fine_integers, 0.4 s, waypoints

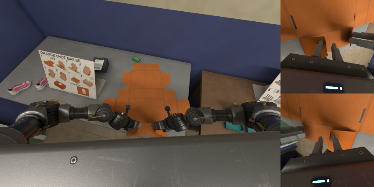R 307 -112 67, 17 44 -88, 27 -88 -38, 30. L 315 6 68, 10 -45 -89, -40 -83 38, 30. Base. Camera 115 -3 843, 49 -2 -87, -5 -100 0
30708,-11238,6721,-26743,-3231,-3213,2967,31542,598,6768,26345,-5266,2634,2970,0,0,0

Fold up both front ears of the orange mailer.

30912,-10679,3654,-26679,-3206,-3220,2980,31681,53,3687,26253,-5224,2669,2982,0,0,0
